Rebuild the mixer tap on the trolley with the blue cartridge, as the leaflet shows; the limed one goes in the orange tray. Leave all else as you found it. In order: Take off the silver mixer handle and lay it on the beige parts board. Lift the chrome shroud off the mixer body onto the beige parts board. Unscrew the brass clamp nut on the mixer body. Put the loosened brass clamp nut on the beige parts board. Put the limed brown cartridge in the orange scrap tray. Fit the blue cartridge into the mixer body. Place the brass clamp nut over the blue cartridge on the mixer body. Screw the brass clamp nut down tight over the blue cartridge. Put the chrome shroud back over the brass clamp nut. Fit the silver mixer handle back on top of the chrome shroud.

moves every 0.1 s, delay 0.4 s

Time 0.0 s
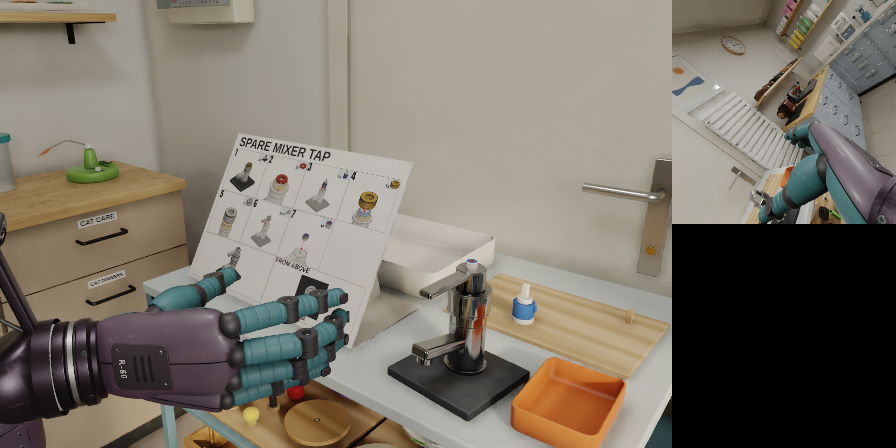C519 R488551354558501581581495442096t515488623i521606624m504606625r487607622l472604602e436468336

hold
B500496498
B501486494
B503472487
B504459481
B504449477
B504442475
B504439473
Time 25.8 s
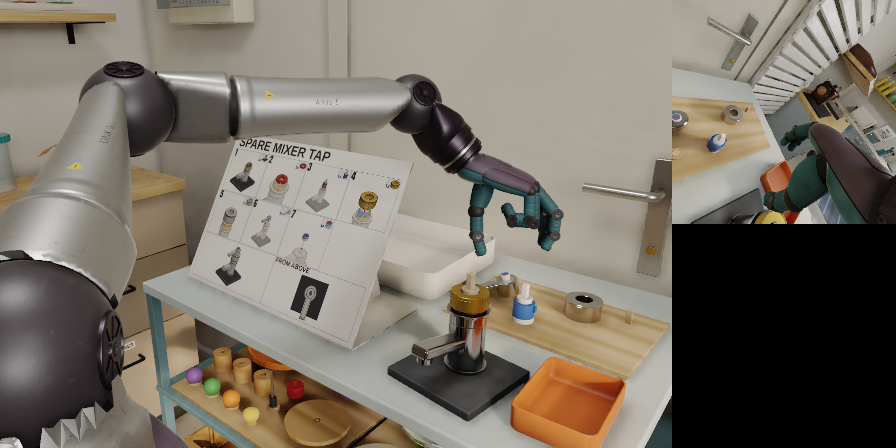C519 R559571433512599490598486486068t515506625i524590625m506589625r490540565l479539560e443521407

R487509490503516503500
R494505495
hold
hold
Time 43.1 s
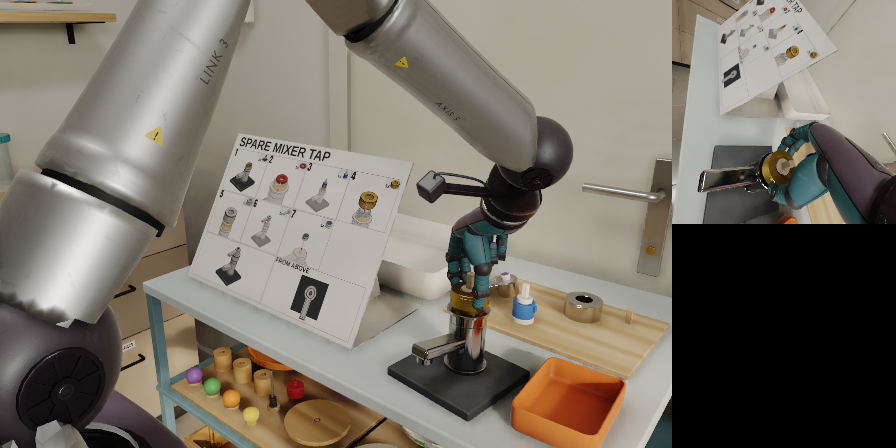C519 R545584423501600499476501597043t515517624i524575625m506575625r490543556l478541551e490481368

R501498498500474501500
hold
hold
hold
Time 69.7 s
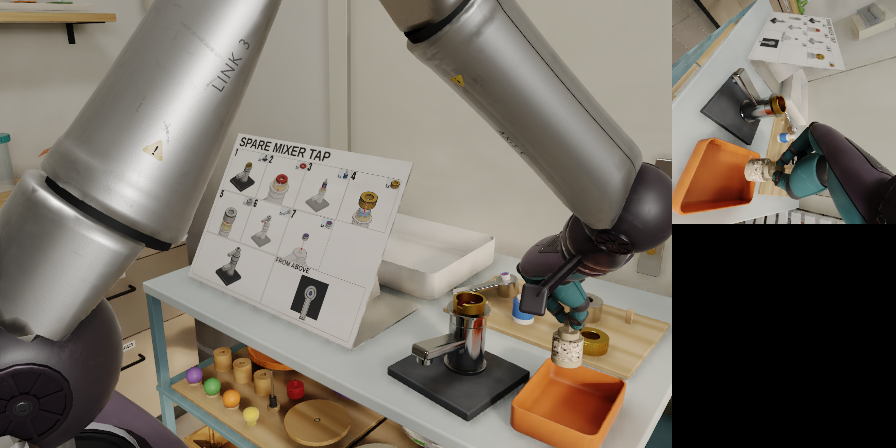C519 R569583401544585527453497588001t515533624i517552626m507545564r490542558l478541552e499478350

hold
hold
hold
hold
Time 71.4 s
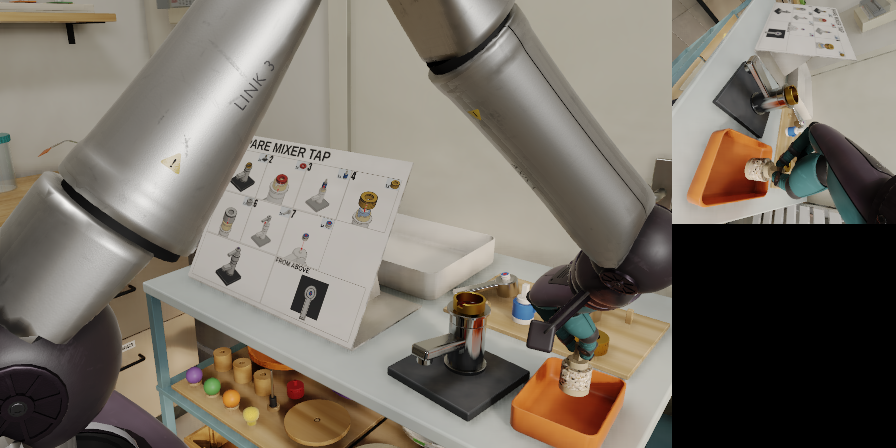C519 R571591400543586526455496589001t515532625i517551626m507545564r490542558l478541552e505483351

Rt500499500i500501500
Rt500496500i500503501
Rt500495499i499505500
Rt501485499i498521499m500499504r500500502l500498502
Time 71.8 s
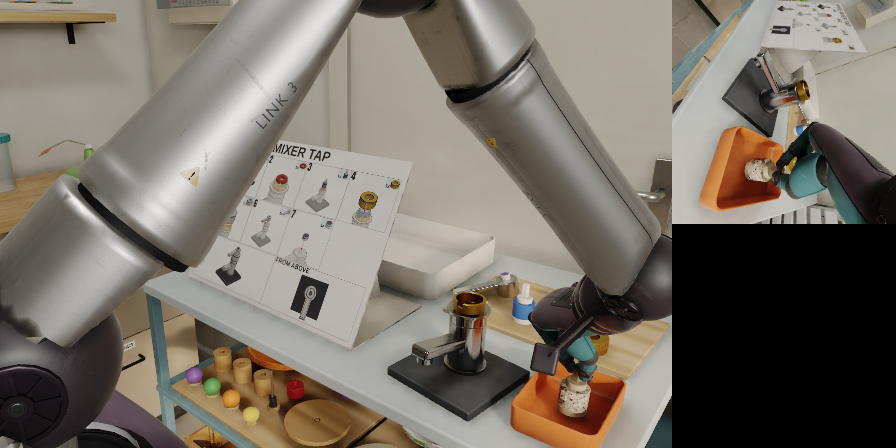C519 R572598400541588525455496589001t515532625i517551626m507545564r490542558l478541552e510487352

Rt500490499i498520499m500500506l501498503
Rt500498500i499515499m500499504r500499506l501499505
Ri500504499m500500502
Ri500499500m500500502r500499505l500500503
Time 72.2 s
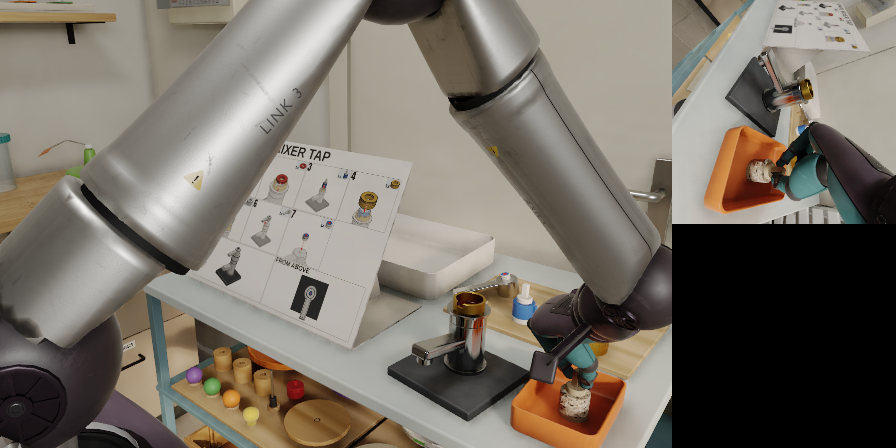C519 R572600400541588525455496589005t515529625i516553626m507545564r490542558l478541552e510488352

Rr500500502l500500502
Rm499500502r500500502l500500502
Rm499500502
Rm500500502
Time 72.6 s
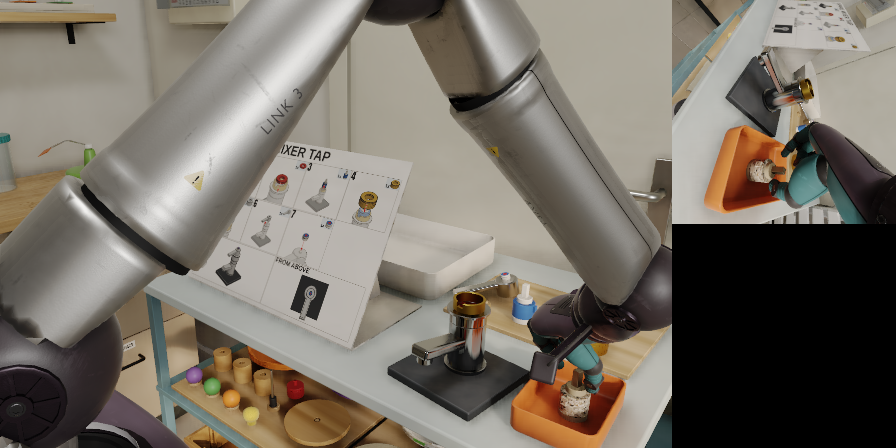C519 R572600400541588525455496589021t515521624i515572626m507544570r490541563l479539557e510488352

Rm500500502
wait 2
R500487504500499500500m500500501
R500475511500498500500
R500471529500494499500
R499477547500490499500e493504520
R499485561501487499500e499513527
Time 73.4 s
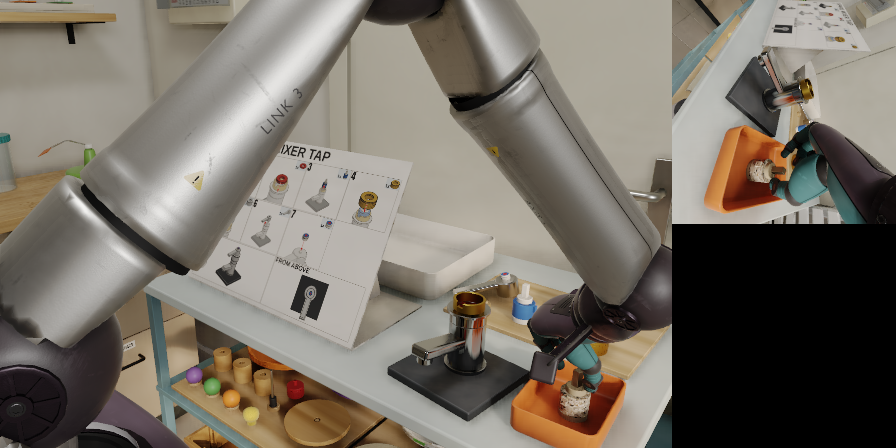C519 R572600400541588525455496589019t515523625i515571626m506544574r490541566l479539560e510488352

R499489568501486499500
R499490570501485498500
R500490570501485498500
R500490570501485498500
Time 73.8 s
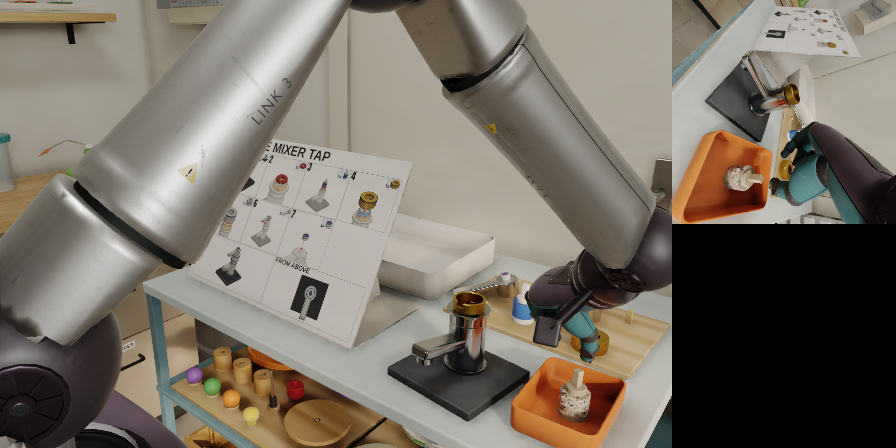C519 R572592407540588527450496586019t515523625i515571626m506543574r490541566l479539560e507486354

R500492568501486499500
R502499559501488499500
R503506547500491499500
R503508529
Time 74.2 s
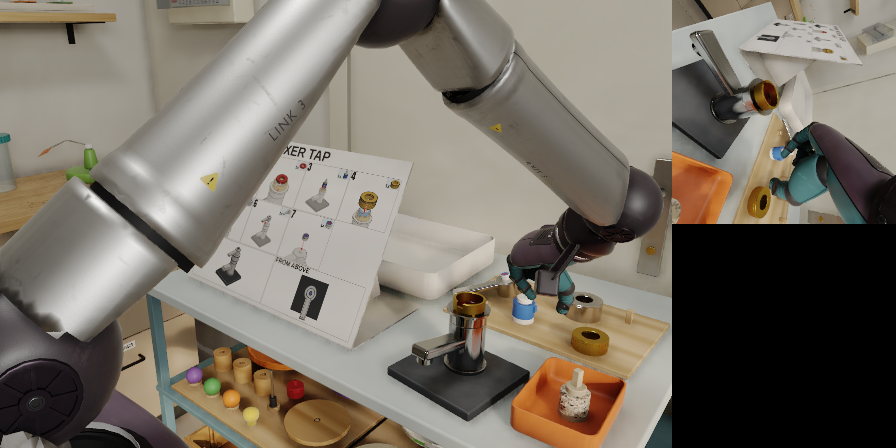C519 R572589431536587534436496577019t515523625i515571626m506543574r490541566l479539560e509493364

hold
R500501504
hold
hold
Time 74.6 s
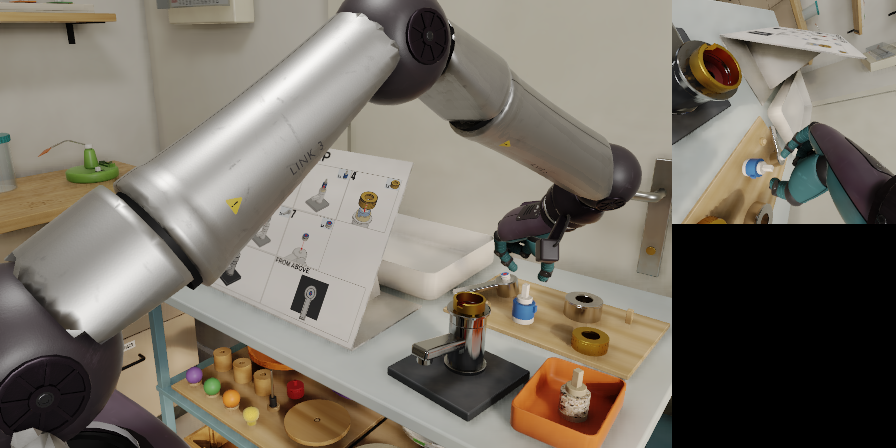C519 R573588452531586539425497567019t515523625i515571626m506543574r490541566l479539560e512505373

hold
R503509502501501500500
R505518505501502500500
R505525506e506523509
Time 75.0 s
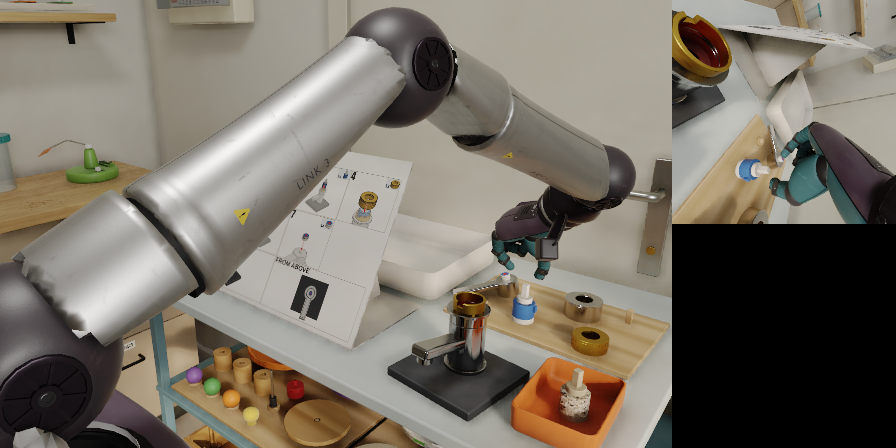C519 R573590455531586540424497565019t515523625i515571626m506543574r490541566l479539560e513509375

R504524504
R502517502
hold
hold
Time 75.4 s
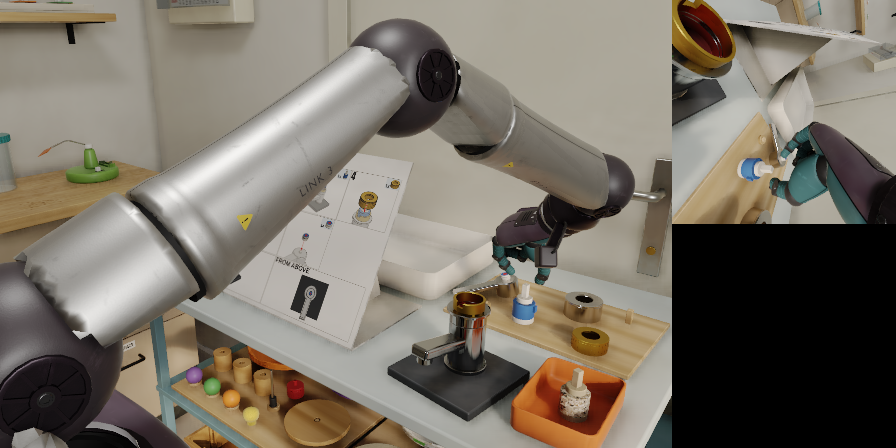C519 R574593457531586540425497566019t515523625i515571626m506543574r490541566l479539560e514511375

Rt500505500i500494500
R499499499
Rt500505500i500494500
Rt500505500i501494500
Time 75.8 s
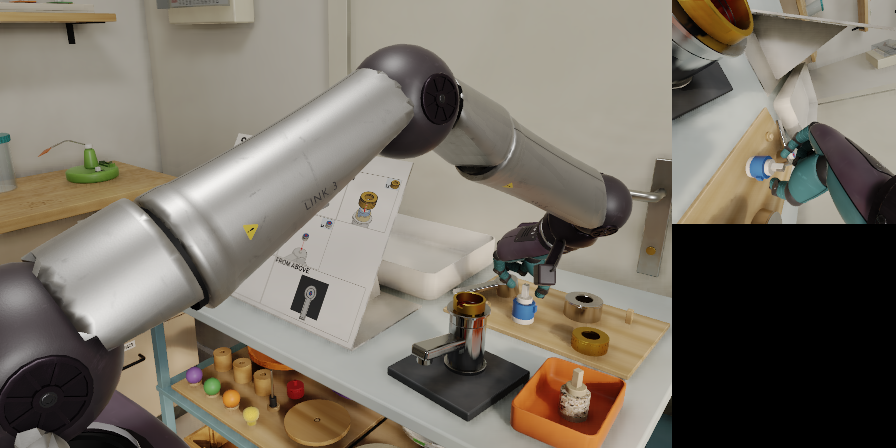C519 R575599458532586540425497566019t515523625i515571626m506543574r490541566l479539560e515516377

Rt500505500i501494500
Rt500504500i501494500
Rt500505500i501494500
Rt499505500i500494500
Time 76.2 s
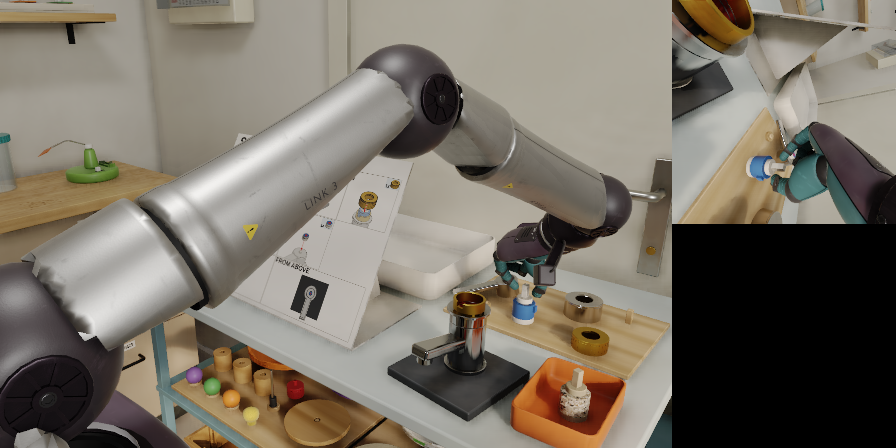C519 R575599458532586540425497567011t515528625i515565626m506543574r490541566l479539560e515516377

Rt499505500i500494500
Rt500501499i500495499
Rt501505498i501494497m500500499r500500499l500500499
Rt501509497i501492497m500500497r500500497l501500497
